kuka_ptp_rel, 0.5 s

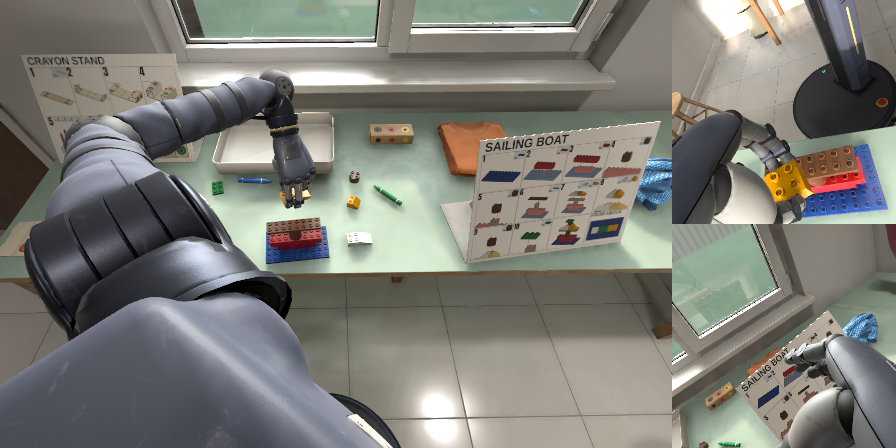R joints 47 26 -18 126 -124 83 -102, 501 -46 1235, 4 85 -53, 100 -3 3, 96, tips 15 -12 123, 21 106 124, 4 106 125, -13 107 122, -28 104 102. L joints -3 71 -3 87 104 -99 -105, 328 480 905, -10 5 -99, 28 96 3, 26, tips 15 -28 124, 23 -69 125, 6 -68 124, -10 -43 56, -22 -41 51. Torso joints 753. Base. Head 49 54. Camera 98 55 1454, 38 44 -81, 75 -66 0

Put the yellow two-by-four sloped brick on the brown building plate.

R: PTP_REL {A1 -0.09, A2 -0.02, A3 -0.08, A4 0.08, A5 -0.12, A6 -0.04, A7 0.02}
L: PTP_REL {A1 12.33, A2 -3.58, A3 -17.89, A4 1.56, A5 -5.90, A6 -2.46, A7 -9.22}
L: GRIP(10.6)
L: SET_middle({middle_x -0.4, middle_y -1.0, middle_z 1.0})
